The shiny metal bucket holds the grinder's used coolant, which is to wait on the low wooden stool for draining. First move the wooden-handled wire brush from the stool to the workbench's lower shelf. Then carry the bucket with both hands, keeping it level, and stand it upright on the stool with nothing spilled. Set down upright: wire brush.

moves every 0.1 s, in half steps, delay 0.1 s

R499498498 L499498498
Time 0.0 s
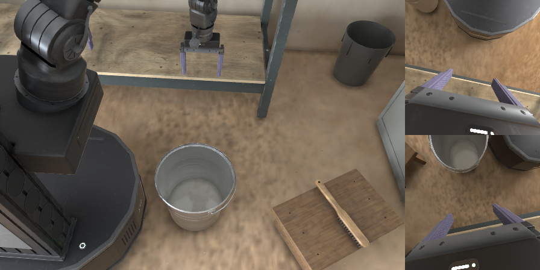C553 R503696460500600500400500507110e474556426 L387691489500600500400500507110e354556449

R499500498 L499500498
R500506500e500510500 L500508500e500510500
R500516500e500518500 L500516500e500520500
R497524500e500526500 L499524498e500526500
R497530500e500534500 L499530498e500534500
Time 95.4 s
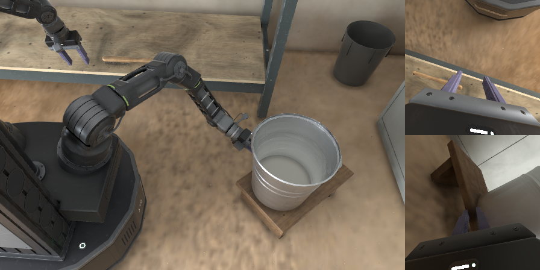C553 R572775421578537450519409463023e477677445 L382715496509597524400509500059e329603427

R534490444
R534490444
R534488444
R532490443
R531490444
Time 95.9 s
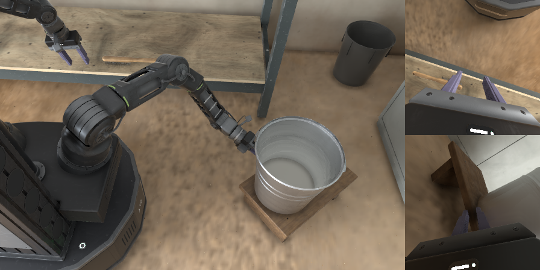C553 R576775418578537450519409463023e479677443 L382715496509597524400509500059e329603427

R532488443490506495500
R532490443
R532490443
R532490443
R532488443
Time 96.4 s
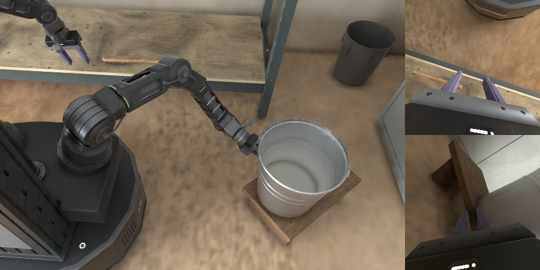C553 R579775415577538449520409463023e481678442 L382715496509597524400509500059e329603427

R531488441
R531488441
R532490443
R532490443
R532488443
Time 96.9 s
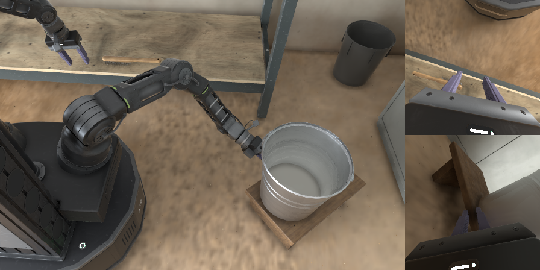C553 R582775412577538449519409463023e482679440 L382715496509597524400509500059e329603427

R528488444492504494500
R526488445
R525490449
R522490452
hold
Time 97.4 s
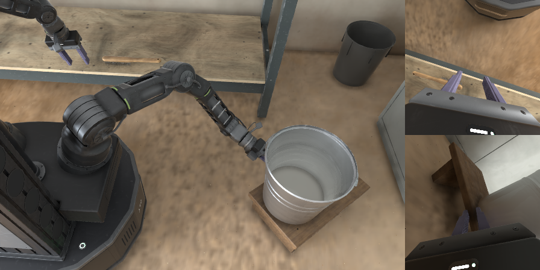C553 R584775409577537448519409463022e484680438 L382715496509597524400509500059e329603427

hold
L500500500
R514494467
hold
L499498498
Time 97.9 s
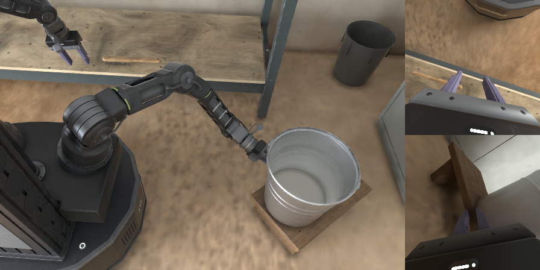C553 R585774406578535448517408464021e484681438 L382715496509597524400509500059e329603427

hold
R512494474
R513494473
R513494470
R516492467
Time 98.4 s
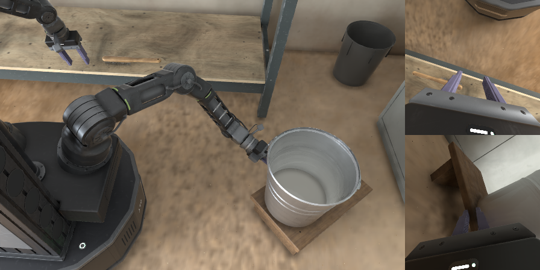C553 R586774406577535448518408464021e484681437 L382715496509597524400509500059e329603427

R518494466
R521494463495504497500
R523492459
R523492456
R523492453 L497498500
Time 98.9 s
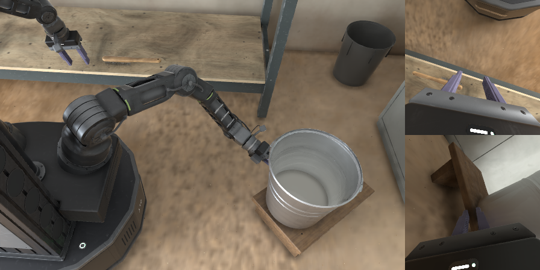C553 R588775405577536447518408464022e485682436 L382715496509597524400509500059e329603427

R525492452
R526490448493504495500 L500498500
R528488447493506495500
R528488444
R528490444
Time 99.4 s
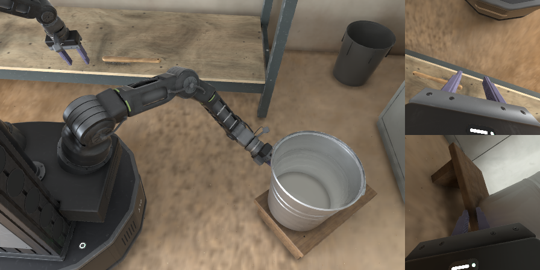C553 R590775403576537447518409463023e487682434 L382715496509597524400509500059e329603427

R527488442 L499500498
R528490444
R526490445
R528488444492506494500
R527488442
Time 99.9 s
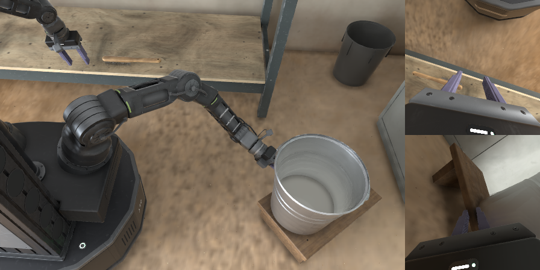C553 R593775400576537447518409462023e488683432 L382715496509597524400509500059e329603427

R527488442
R527488442
R525488441
R524490442
R524490442490506495500
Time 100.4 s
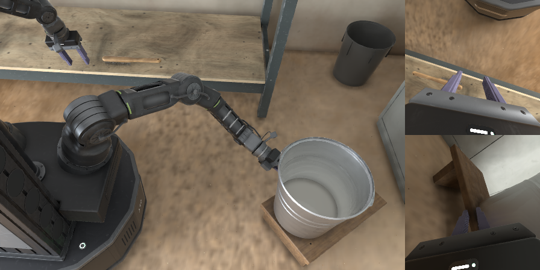C553 R596775396576537447518409462023e490684430 L382715496509597524400509500059e329603427

R524490442
R524490442
R527490442
R525490441
R525488441490506495500
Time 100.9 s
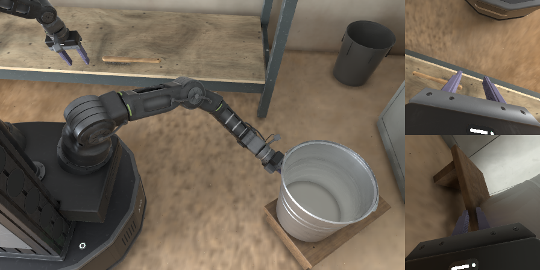C553 R599775393576537446518409462023e491686427 L382715496509597524400509500059e329603427

R525488441
R524488439
R523488441
R523488441492506494500
R523490441
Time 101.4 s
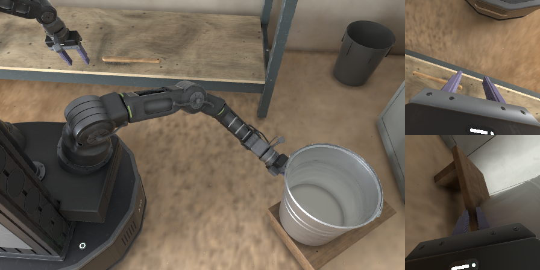C553 R603775390575537446517409462023e493688424 L382715496509597524400509500059e329603427

R521490442
R520490443
R517490446490506495500
R513490448
R510490454492504497500
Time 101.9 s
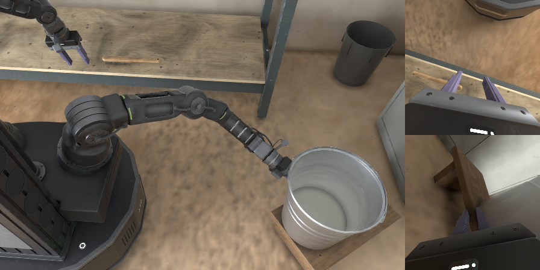C553 R605775387575536445516409462022e494690420 L382715496509597524400509500059e329603427

R510490457
hold
hold
hold
L500498500
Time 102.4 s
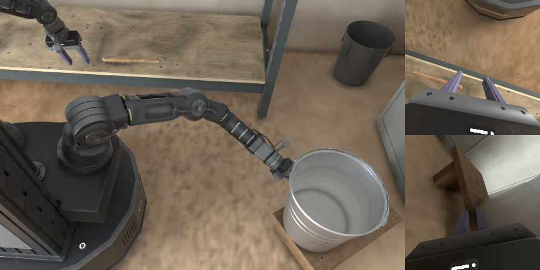C553 R606774385575535444515408464021e495691419 L382715496509597524400509500059e329603427

hold
hold
R500494479
R497496487
R490496504
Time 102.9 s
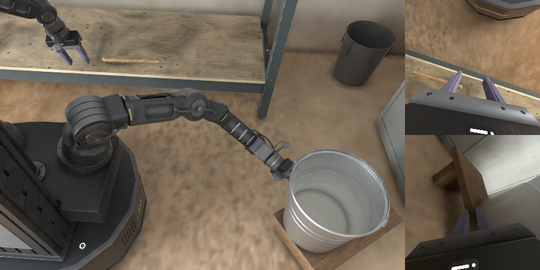C553 R606774384575534443515408464020e495691419 L382715496509597524400509500059e329603427

R483498520
R471496528
R461488526
R453478509
R444474493 L499498498
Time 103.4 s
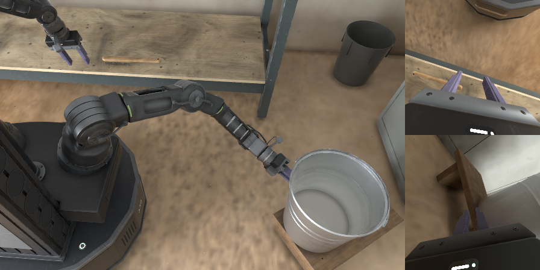C553 R599773390575533442514407465020e492688425 L382715496509597524400509500059e329603428

R439472482
R439474473e481456533
R441482466e484468524
R442492463e483476520
R447496461
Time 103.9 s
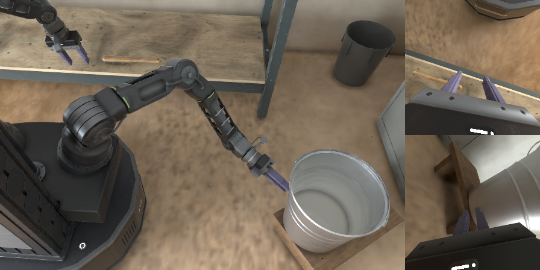C553 R582767383575533443514407465020e486675436 L382716496509597523400509500059e329603427

R457498460
R478500466
R499496474
R513498478
R520498483
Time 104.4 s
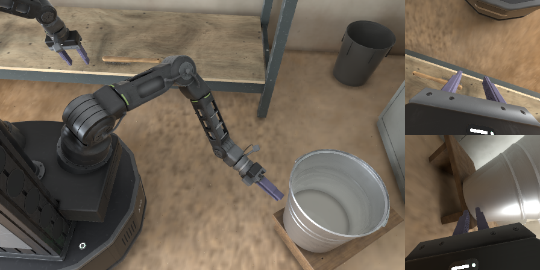C553 R576767374575533442514407465020e484674438 L382715496509597524400509500059e329602428

R521498487
R519496489
R516498488
R518498487
R519498486
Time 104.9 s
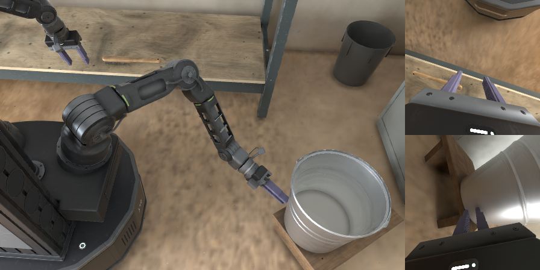C553 R580767372575533442514407465020e487675436 L382715496509597524400509500059e329602428

R521498482
R520498483
R517498486
R516498488
R515498487
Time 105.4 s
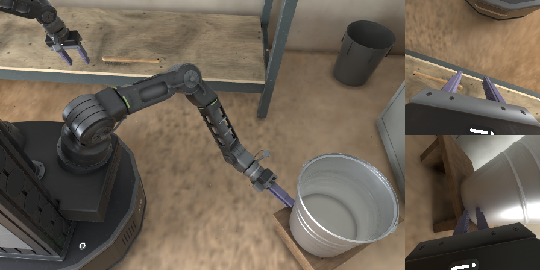C553 R585767368575533442514407465019e489677432 L382715496509597524400509500059e329602428

R512498489
R509498492
hold
hold
hold
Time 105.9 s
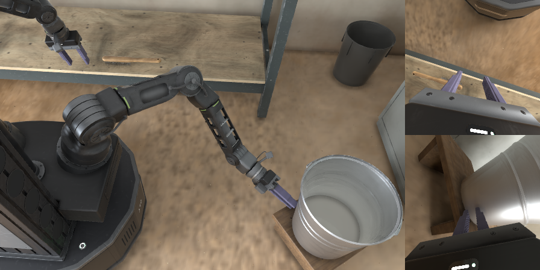C553 R586767367575533442514407465019e490678431 L382715496509597524400509500059e329602428

R497494500
R490492506
R476486518
R465480530501500502506
R459470544503500503500
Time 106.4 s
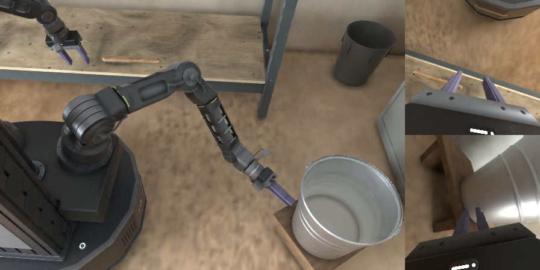C553 R583765370575533442514407465020e488675433 L382715496509597524400509500059e329602428

R458460555504500505518
R459452565505502506500
R462446573508502509523
R464442577509500511500
R463440580508500512517
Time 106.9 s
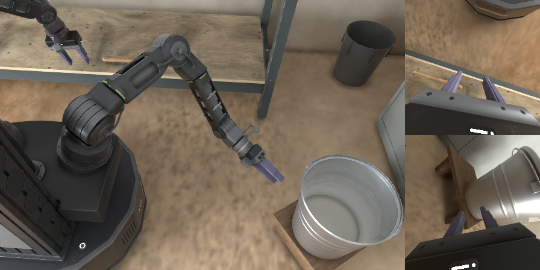C553 R572753388572541444520411460050e480657441 L382715496509597523400509500059e329602428

R465438581508502512500
R466440580509502511513
R468446570508500509500
R473452561505500509504
R481466543504500507500
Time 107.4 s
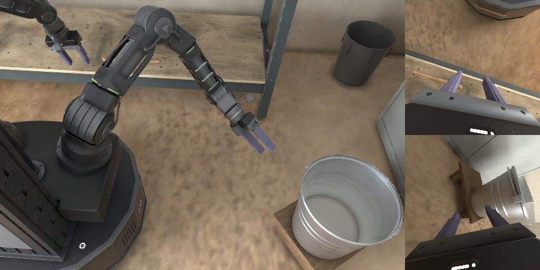C553 R562737409568552448529416453075e471632437 L382715496509597523400509500059e329602428

R488478526503500503500
R495490512
R498496501
hold
hold
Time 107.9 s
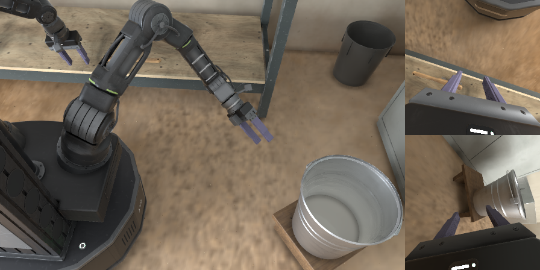C553 R560734414566555449531418452075e469627434 L382715496509597524400509500059e329602428

hold
hold
hold
hold
hold
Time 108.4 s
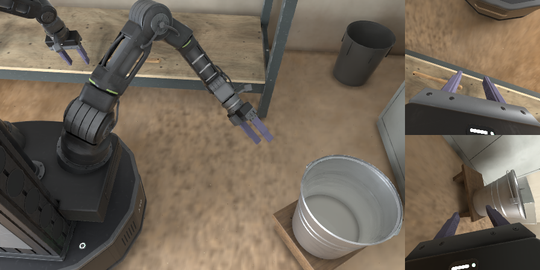C553 R560734414566555449531418452075e469627434 L382715496509597524400509500059e329602428

hold
hold
hold
hold
hold
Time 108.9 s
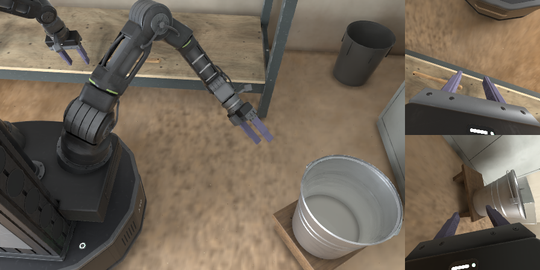C553 R560734414566555449531418452075e469627434 L382715496509597524400509500059e329602428

hold
hold
hold
hold
hold
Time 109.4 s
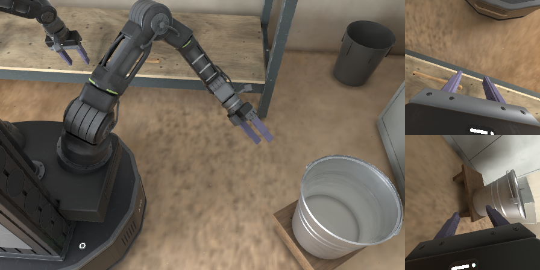C553 R560734414566555449531418452075e469627434 L382715496509597524400509500059e329602428

done
